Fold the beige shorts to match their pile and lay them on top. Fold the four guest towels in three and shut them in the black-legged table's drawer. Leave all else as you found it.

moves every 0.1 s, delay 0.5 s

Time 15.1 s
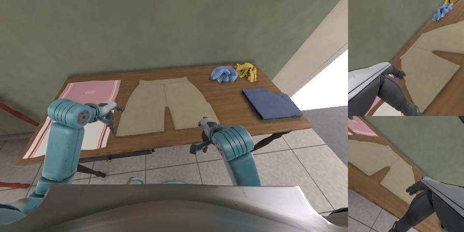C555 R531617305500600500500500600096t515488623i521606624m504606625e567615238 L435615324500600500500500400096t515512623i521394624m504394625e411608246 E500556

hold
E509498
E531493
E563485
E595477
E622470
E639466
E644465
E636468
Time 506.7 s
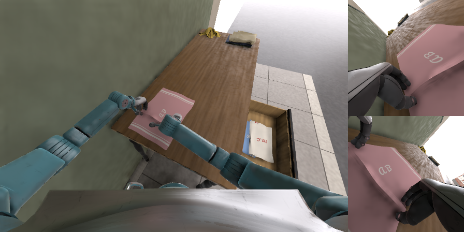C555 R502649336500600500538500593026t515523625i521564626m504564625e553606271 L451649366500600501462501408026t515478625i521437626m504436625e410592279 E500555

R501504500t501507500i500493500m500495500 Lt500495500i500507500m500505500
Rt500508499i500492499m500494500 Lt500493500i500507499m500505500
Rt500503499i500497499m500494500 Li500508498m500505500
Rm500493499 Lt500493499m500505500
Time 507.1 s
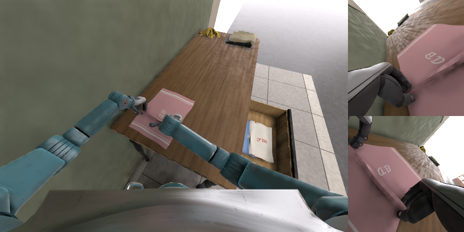C555 R502649336500600500538500593014t515529625i521557626m504558625e553606271 L451649366500600501462501408012t515470625i521443626m504442625e410592279 E500555

Rt500510497i499492497m500497498 Lt500498499m500506500
Rt502524492i498485494m501494496 Lt501482494i499510496m500505497
Rt504537484i497478489m501491494 Lt503468487i497519491m501508495
R501504500t505540480i497476486m501489493 Lt505458478i496525485m501511492
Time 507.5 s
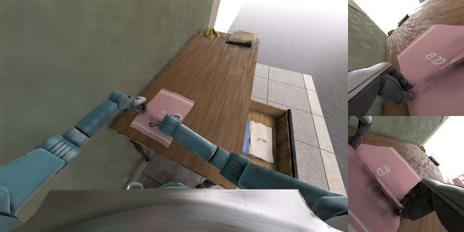C555 R502649336500600500538500593004t515533625i522552626m504552626e553606271 L451649366500600501462501408002t515466625i521450626m504448626e410592279 E500555

Rm501489493 Li496525486
Rt505539480i496475486m501489494 Li496525486
R501504500
Rt505538480m499487493
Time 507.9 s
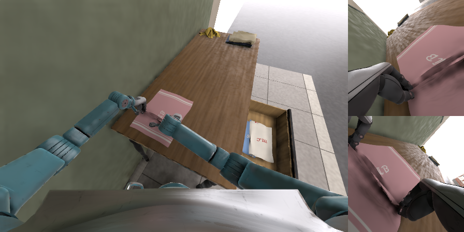C555 R502649336500600500538500593000t516535625i521548625m504549625e553606271 L451649366500600501462501408000t515465625i522452625m504452624e410592279 E500555

hold
hold
Rt505538480i496474485
hold
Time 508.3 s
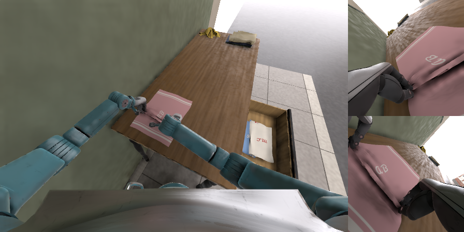C555 R502649336500600500538500593000t516537624i522549625m507550625e553606271 L452649366500600501462501408000t515464625i521452625m505452624e410592279 E500555

R501502500 L499502500
R501498500500501499500 L499498500
R501492500501501499500 L500493500501499500500
R501486500502500498500 L500487501502499500500
R502484501503500498500 L501484501503500499500
R502484502504500498500 L501483502503500498500
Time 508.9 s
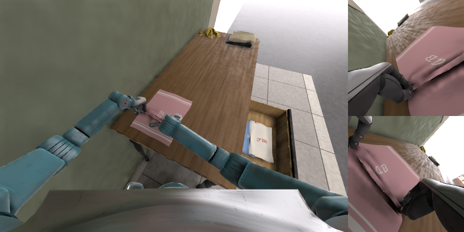C555 R502649336500600500538500593000t515537624i521549625m504549625e553606271 L452649366501600501462501408000t515464625i521452625m505452624e410592279 E500555

R502484501503500498500 L501484501503500498500
R502484501503500499500 L502484501504500499500
R502488501503500499500 L501488501503500499500
hold
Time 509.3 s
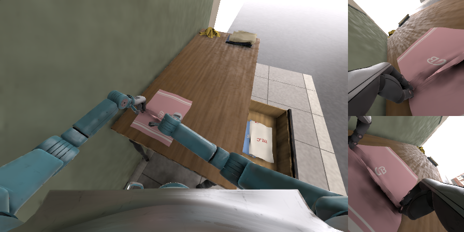C555 R502645336501600502538497592000t515537624i521549625m504549625e553606271 L452645365501600502462502407000t515463625i521452625m505452624e409592278 E500555

R500499500 L500499500
hold
hold
R504491503501499500500 L502492498501499500500
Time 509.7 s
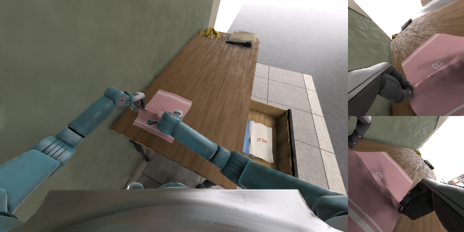C555 R503638337503600507538492592000t515537624i521549625m504549625e554605272 L452638366503600508463508408000t515463625i521452625m505452624e407591277 E500555

R508483506502498499500 L504483497503498499500
R510479507503498499500 L505478496503498499500
R510478507503497499500e511495509 L505479496503498499500
R510478507503497499500 L505479496503498499500
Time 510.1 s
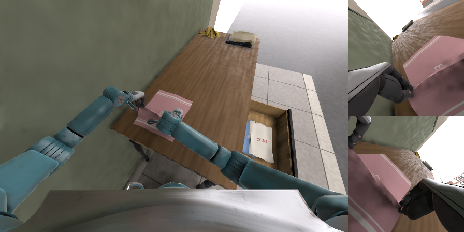C555 R503637337504600508538491592000t515537624i521549625m504549625e554605272 L452637366503600508463508408000t515463625i521452625m505452624e406591277 E500555

R510479507503498499500 L504479496503498499500
R510479507503498499500 L504478496503498499500
R510478507503498498500 L505479496503497499500t506460479
R510478507503497498500 L505479496503497499500
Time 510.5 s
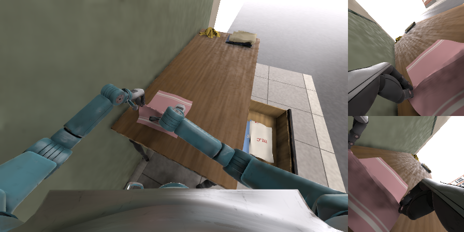C555 R507629340504599512535487593000t515537624i521549625m504549625e558604275 L454629365504599512465513407000t515463625i521452625m505452624e405591276 E500555

R510479507503497499500 L505479496503498499500
R510477506503496499500 L506477495503497499500
R511474505503496499500e513493509 L508474494503495499500
R511474504503495499500e514492510 L509473494503495499500
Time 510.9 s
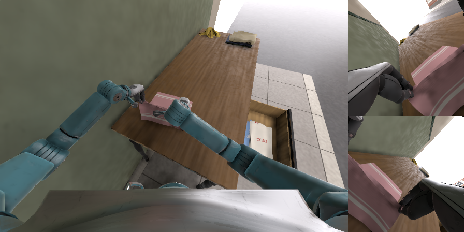C555 R511620343506598516531483593000t515537624i521549625m504549625e561602278 L456620363505598517469517407000t515463625i521452625m505452624e404591275 E500555

R511474504503495499500 L508474494503495500500
R511474504503495499500m501487493 L508474494503495500500
R511473504503495500500 L509474493503494499500
R511474504503494500500 L509474493503494499500
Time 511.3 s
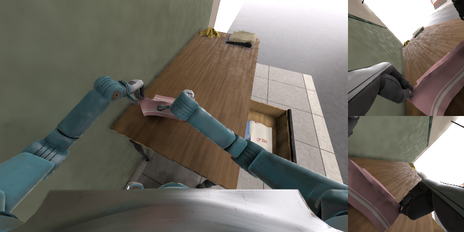C555 R516610346506598521526478594000t515537624i521549625m504549625e565600281 L459610361506597521474522406000t515463625i521452625m505452624e404591276 E500555

R511474504503494499500 L509473493503495500500
R511473504503494499500 L509473492502495500500
R510473504502494500500 L509474491502494500500
R510473504502493500500 L509474489502493500500
